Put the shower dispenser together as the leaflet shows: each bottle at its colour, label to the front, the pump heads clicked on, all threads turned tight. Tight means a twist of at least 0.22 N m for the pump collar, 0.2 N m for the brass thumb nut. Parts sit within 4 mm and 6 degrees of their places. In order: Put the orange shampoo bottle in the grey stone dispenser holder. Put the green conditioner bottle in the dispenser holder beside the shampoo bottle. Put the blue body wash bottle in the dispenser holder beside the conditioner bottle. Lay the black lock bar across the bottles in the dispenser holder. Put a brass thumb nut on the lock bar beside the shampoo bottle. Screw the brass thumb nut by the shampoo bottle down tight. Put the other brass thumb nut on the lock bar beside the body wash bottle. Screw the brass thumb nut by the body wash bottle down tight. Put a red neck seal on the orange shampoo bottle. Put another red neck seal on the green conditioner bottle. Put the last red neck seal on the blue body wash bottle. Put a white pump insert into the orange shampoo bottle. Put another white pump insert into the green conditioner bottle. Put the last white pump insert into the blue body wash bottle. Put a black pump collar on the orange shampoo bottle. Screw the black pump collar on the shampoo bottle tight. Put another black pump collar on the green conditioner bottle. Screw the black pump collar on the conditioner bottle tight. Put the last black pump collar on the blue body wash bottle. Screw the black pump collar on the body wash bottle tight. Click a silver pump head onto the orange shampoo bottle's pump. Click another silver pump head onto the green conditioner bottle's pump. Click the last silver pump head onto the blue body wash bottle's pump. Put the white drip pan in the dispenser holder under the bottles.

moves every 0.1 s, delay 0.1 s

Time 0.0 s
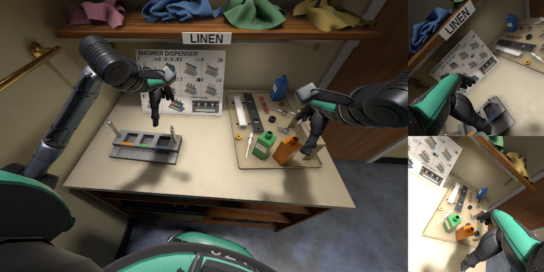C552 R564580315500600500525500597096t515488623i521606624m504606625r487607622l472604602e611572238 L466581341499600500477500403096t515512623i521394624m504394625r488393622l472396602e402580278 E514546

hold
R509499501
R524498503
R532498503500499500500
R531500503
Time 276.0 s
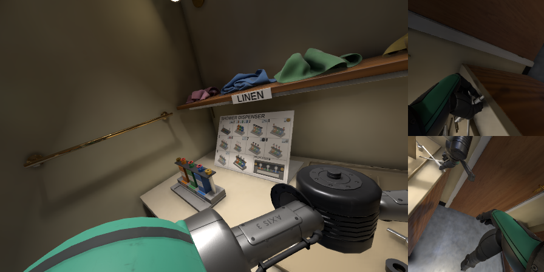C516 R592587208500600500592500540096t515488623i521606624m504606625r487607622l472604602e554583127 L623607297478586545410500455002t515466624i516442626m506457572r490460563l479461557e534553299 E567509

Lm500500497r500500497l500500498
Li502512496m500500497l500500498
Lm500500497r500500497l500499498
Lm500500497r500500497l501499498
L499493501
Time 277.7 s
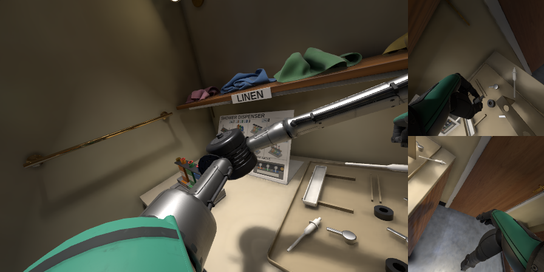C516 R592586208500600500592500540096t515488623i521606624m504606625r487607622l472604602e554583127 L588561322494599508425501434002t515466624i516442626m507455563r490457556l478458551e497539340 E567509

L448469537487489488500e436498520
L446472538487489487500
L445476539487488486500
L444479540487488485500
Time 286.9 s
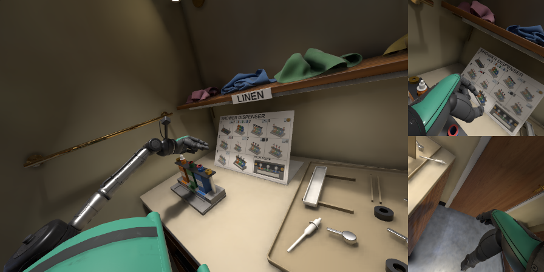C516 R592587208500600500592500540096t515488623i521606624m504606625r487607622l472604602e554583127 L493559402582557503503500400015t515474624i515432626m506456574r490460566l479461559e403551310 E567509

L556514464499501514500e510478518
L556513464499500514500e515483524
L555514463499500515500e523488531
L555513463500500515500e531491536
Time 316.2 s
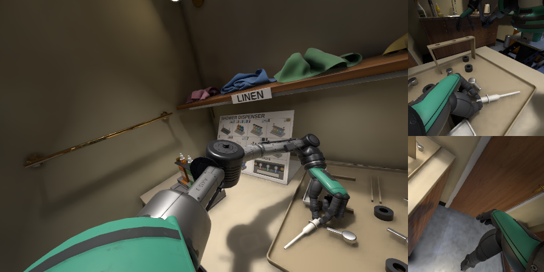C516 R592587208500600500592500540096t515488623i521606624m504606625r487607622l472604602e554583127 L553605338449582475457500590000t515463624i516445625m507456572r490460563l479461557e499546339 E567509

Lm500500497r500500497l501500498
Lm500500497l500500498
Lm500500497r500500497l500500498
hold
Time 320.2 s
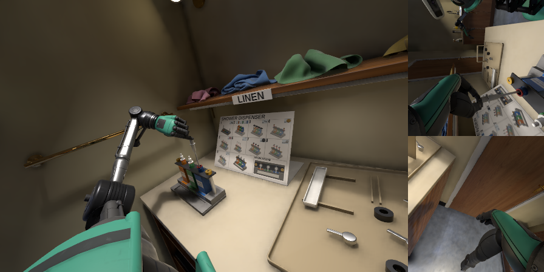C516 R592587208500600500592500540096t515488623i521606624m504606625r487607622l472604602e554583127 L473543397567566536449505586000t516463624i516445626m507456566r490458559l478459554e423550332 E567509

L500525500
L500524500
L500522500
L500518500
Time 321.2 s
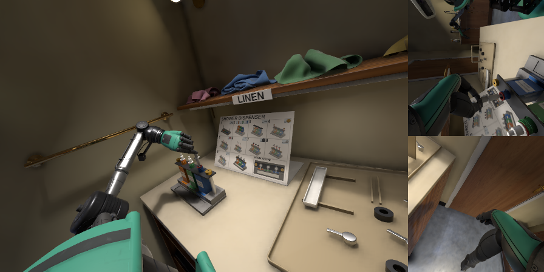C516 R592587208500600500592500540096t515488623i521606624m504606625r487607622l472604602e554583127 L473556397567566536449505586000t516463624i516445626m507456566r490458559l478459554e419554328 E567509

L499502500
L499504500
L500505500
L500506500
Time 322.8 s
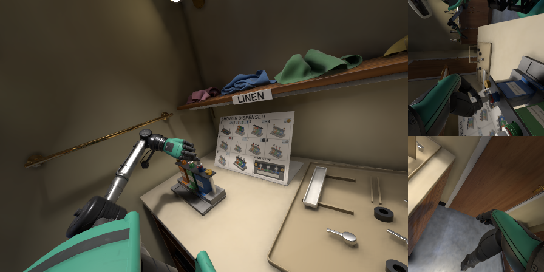C516 R592587208500600500592500540096t515488623i521606624m504606625r487607622l472604602e554583127 L473565397567565535449507586000t516463625i517445626m507456567r490458559l478459554e417557326 E567509

hold
hold
hold
Lt500497499i500503499
L500499500t500501500i500499500
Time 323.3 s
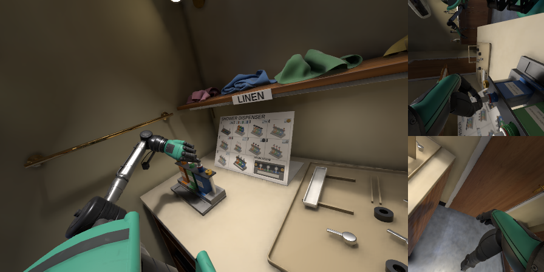C516 R592587208500600500592500540096t515488623i521606624m504606625r487607622l472604602e554583127 L473566397567565535449507586000t515463625i516445626m507456567r490458559l478459554e417557326 E567509

hold
Lt500502500i500498500
Lt500502500i500498500
Lt500503500i499497500
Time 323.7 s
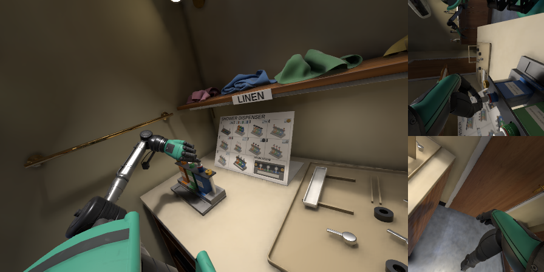C516 R592587208500600500592500540096t515488623i521606624m504606625r487607622l472604602e554583127 L473566397567565535449507586002t515466625i516443626m507456567r490458559l478459554e417557326 E567509

Lt500501500m500500502r500500502l500500502
Lm500501504l501502503
Li500499500m500501505l501501503
Lr500500502l501501503
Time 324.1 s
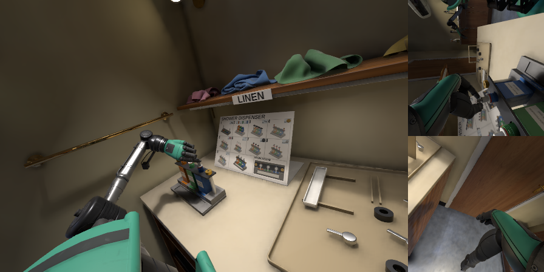C516 R592587208500600500592500540096t515488623i521606624m504606625r487607622l472604602e554583127 L473566397567565535449507586003t515467625i516441626m507457571r490458561l479460556e417557326 E567509

Ll500500502
Lm500500502r500500502l500500502
Lr500500502
L500497500
L499489500r500501501
L499483499r500501501
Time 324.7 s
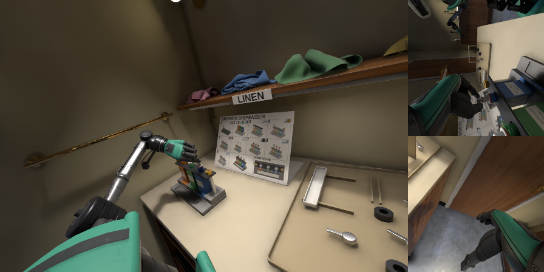C516 R592587208500600500592500540096t515488623i521606624m504606625r487607622l472604602e554583127 L473565397567565535449507586003t515467625i516440626m507457574r490458564l478460559e418556327 E567509

L500486499
Lr500501501
hold
hold
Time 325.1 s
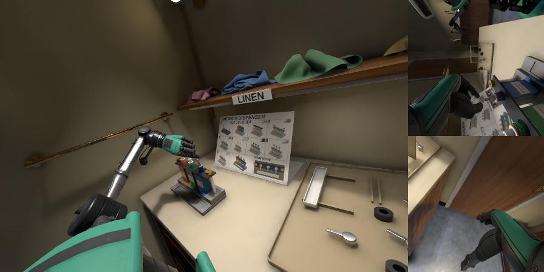C516 R592587208500600500592500540096t515488623i521606624m504606625r487607622l472604602e554583127 L473561397567565535449507586003t515467625i516440626m507457574r490460566l479460559e418555327 E567509

hold
Lt500501500i500497500m499500501
Lt499512502i500485502m499499513
Lt499528502i503472503m498488534
Lt500539499i505468501m499458547
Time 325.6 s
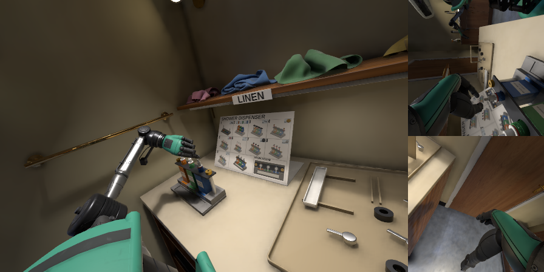C516 R592587208500600500592500540096t515488623i521606624m504606625r487607622l472604602e554583127 L473561397567565535449507586023t514479627i516425628m506456590r490460566l479460559e418555327 E567509

Lt501533496i505470496m500445535
Lt501520496i505481496m502452515
Lm502474501
hold
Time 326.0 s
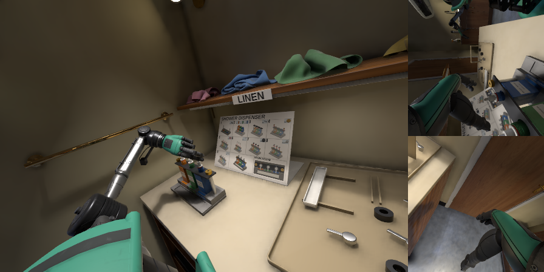C516 R592587208500600500592500540096t515488623i521606624m504606625r487607622l472604602e554583127 L473561397567565535449507586096t515511623i522396625m506400626r490460566l479460559e418555327 E567509

hold
L500499499t500499500i501502501m500501500
L503493492499499501500t500494501i500509501m500507500
L507487481499497502500t500489501i500514501m500512500
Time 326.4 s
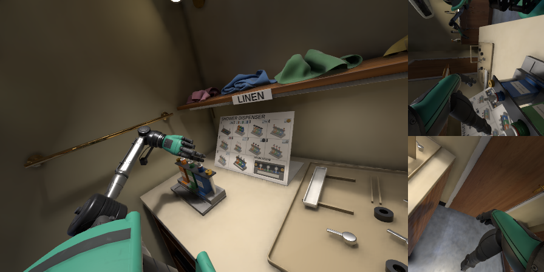C516 R592587208500600500592500540096t515488623i521606624m504606625r487607622l472604602e554583127 L473561397567565535449507586096t515511623i524395625m506395625r490460566l479460559e418556327 E567509

L513488465497495504500t500485501i500512500m500512500
L519494451496494506500t500487500i500511499m500512500e480516474
L526501445495492508500t500487500i500511500m500512500
L532507445494491509500t499487500i500512500m500512500
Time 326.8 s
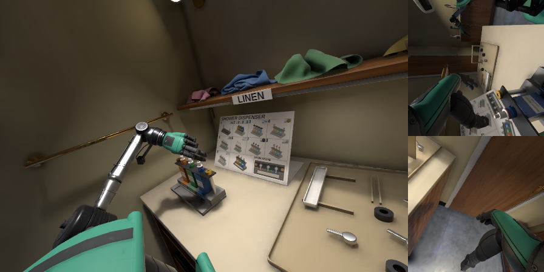C516 R592587208500600500592500540096t515488623i521606624m504606625r487607622l472604602e555583127 L479556382560571537442506581068t515495624i523413625m506411625r490460566l479460559e410560317 E567509

L538511447492490510500t500493500i500506500m500510500
L542514450491489510500t500496500i500505500m500505500
L545515454490488510500t500497500m500503500
L546517457489488510500e501488506
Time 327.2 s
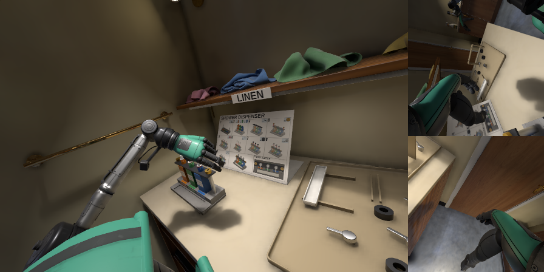C516 R592586208500600500592500540096t515488623i521606624m504606625r487607622l472604602e555583127 L494561361543582538429504571048t515486624i523422625m506422625r490460566l479460559e406557312 E567509

L548518458489487510500t500499500e506486514
L549518460488487509500t500498500i500501500m500501500e513482522
L550519461488487509500t500499500i501500500m500500501e520479529
L550519462488487508500m500499500e526481533
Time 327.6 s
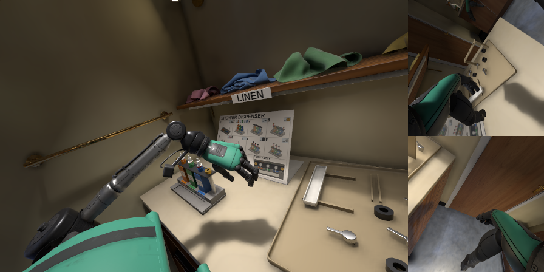C516 R592586208500600500592500540096t515488623i521606624m504606625r487607622l472604602e554583127 L514570343522593529416503554044t515483624i524424625m506423625r490460566l479460559e410550320 E567509

L550520463488487507500i500499500m500499500e536484536
L550520464488488506500
L550521464488488506500
L550522463488489505500m500501500
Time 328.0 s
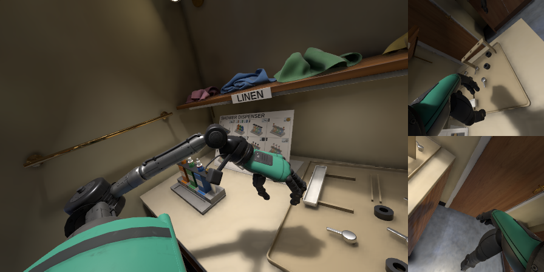C516 R592586208500600500592500540096t515488623i521606624m504606625r487607622l472604602e554583127 L532577329509598517409502540045t515483624i524423625m506423625r490460566l479460559e427544335 E567509

L549524464489490504500
L547525464491491503500
L544526466493492502500
L539527469494494501500
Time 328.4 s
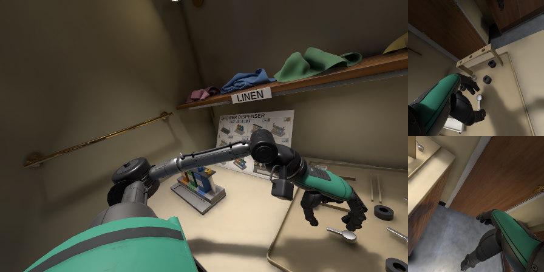C516 R592586208500600500592500540096t515488623i521606624m504606625r487607622l472604602e554583127 L550587314501600504404500527045t515483624i524423625m506423625r490460566l479460559e449544344 E567509

L528525476
L518519484499499500500
L508511493
hold
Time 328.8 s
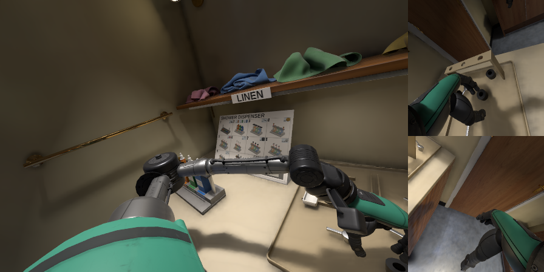C516 R592586208500600500592500540096t515488623i521606624m504606625r487607622l472604602e554583127 L560596305500600500403500524045t515483624i524423625m506423625r490460566l479460559e460546346 E567509

hold
hold
L507509499e507499501
L514518498e515501501
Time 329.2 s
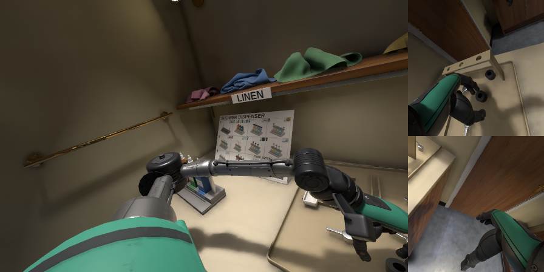C516 R592586208500600500592500540096t515488623i521606624m504606625r487607622l472604602e554583127 L561596305500600500403500524045t515483624i524423625m506424625r490460566l479460559e461546346 E567509

L516521498
L513519499
L507512499
hold
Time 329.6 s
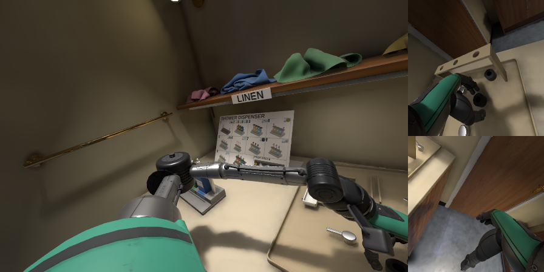C516 R592587208500600500592500540096t515488623i521606624m504606625r487607622l472604602e554583127 L567605304500600500403500524045t515483624i524423625m506424625r490460566l479460559e467548346 E567509

hold
Lt500497500i500503500m500503500
Lt500492500i500508500m500509500
L500500501t500488500i500512500m500511500
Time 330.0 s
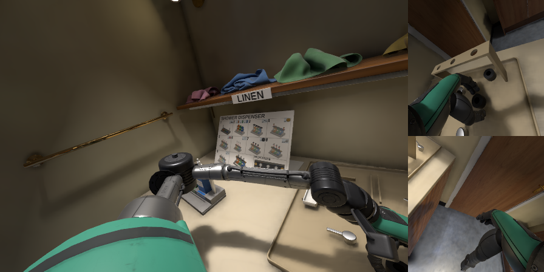C516 R592587208500600500592500540096t515488623i521606624m504606625r487607622l472604602e554583127 L567605304500600500403500524041t515481624i524425625m506425625r490460566l479460559e467548346 E567509

Lt500497500i500501500m500501500
L500500500t500492498i500503499m500503498r500500498l500500499
Lt501486496i499505498m500506497r500500497l500500497
Lt501485496i499507498m500508497r500500497l501500497
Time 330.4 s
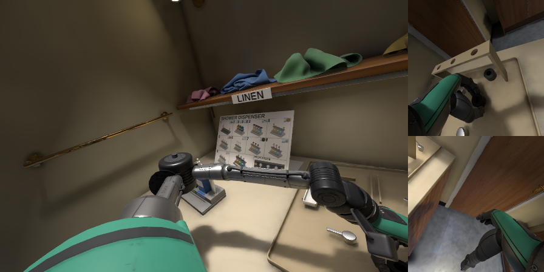C516 R592587208500600500592500540096t515488623i521606624m504606625r487607622l472604602e554583127 L567605304500600500403500524028t515474624i524431625m506430625r490460565l478460558e467548346 E567509

Lt501485496i499508498m499509497r500500497
Lr500500497l501499498
Li499507499l500500498
Lm500508498r500500497l500500498
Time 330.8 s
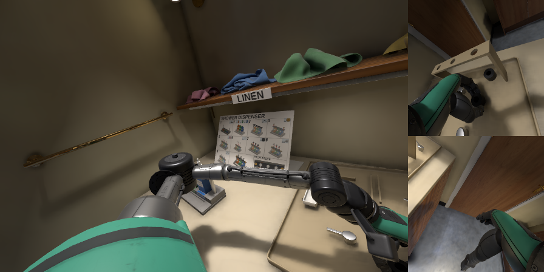C516 R592587208500600500592500540096t515488623i521606624m504606625r487607622l472604602e554583127 L567605304500600500403500524027t515473624i523432625m506431625r490460560l479460554e467548346 E567509

Ll500500498
L499495500
L497487501499499500500r500499498l500499498
L490480505500496500500
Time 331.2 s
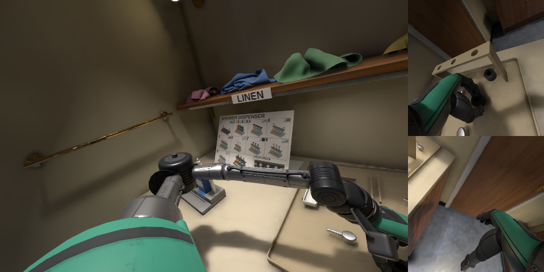C516 R592587208500600500592500540096t515488623i521606624m504606625r487607622l472604602e554583127 L567603305500600500403500523027t515473624i523432625m506431625r490460558l479460553e467548346 E567509

L478476510500492500500
L467472516500487500500r500499499l500499499
L460467523500482500500
L459462529500479500500
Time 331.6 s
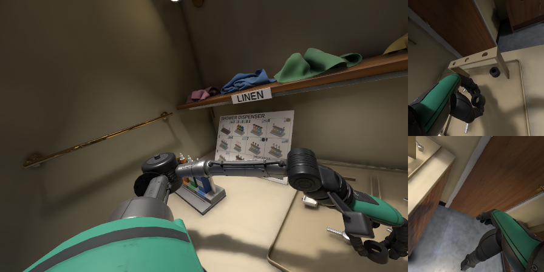C516 R592587208500600500592500540096t515488623i521606624m504606625r487607622l472604602e554583127 L555592311501600500400501507027t515473624i523432625m506431625r490459557l478458551e452545345 E567509

L461458533500476501500r499499499
L464456534500473501500
L467456535500471501500
L468457537500470501500
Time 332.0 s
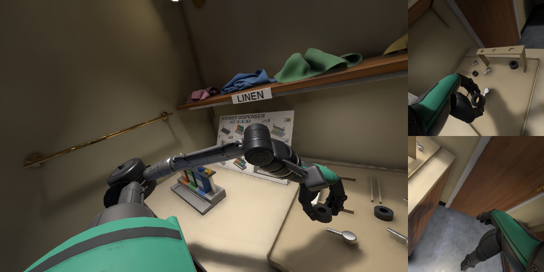C516 R592587208500600500592500540096t515488623i521606624m504606625r487607622l472604602e554583127 L541575324501600500404501471027t515473624i523432625m506431625r490458556l478458551e436543340 E567509

L467459539499468501500e485502493
L464463542500467501500e489504494
L462469545500465501500
L460475547500465501500
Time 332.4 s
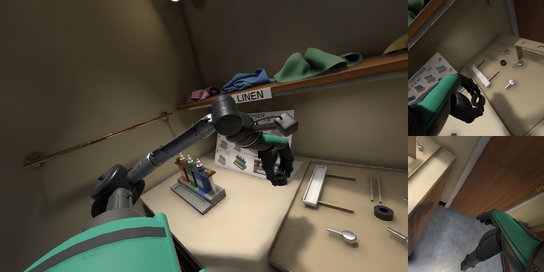C516 R592586208500600500592500540096t515488623i521606624m504606625r487607622l472604602e554583127 L526560341501600500427501431027t515473624i523432625m506431625r490458556l478458551e429544336 E567509

L459481548500464501500
L458486549500464501500
L458490550500463501500t500486496r500499500e494501496
L457494550500463501500e498502498
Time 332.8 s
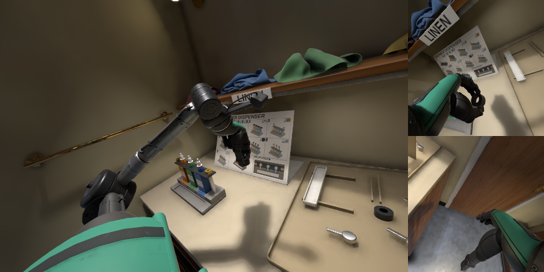C516 R592586208500600500592500540096t515488623i521606624m504606625r487607622l472604602e554583127 L507553363501600499475500403026t515473624i523432625m506431625r490458556l478458551e425544334 E567509

L457497550499463501500
L457498551500464501500
L457501550500465501500
L457503550500466501500
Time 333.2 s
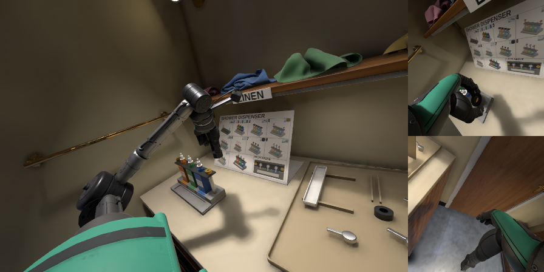C516 R592587208500600500592500540096t515488623i521606624m504606625r487607622l472604602e554583127 L490553383501600499524498403026t515473624i523432625m506431625r490457556l478458551e424544333 E567509

L457505550500467501500
L457506551500468501500
L457505551501469501500
L457506551501471501500
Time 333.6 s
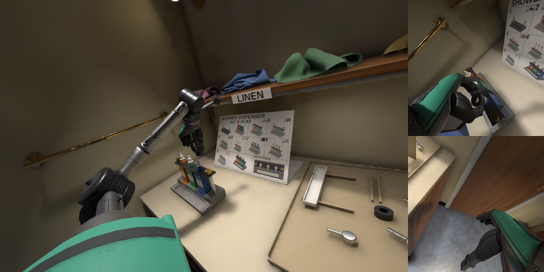C516 R592587208500600500592500540096t515488623i521606624m504606625r487607622l472604602e554583127 L474555400501600498559498419026t515473624i523432625m506431625r490457556l478458551e426542335 E567509

L457506550500474501500
L458507549500477501500
L460507547501480501500
L466507540501484501500
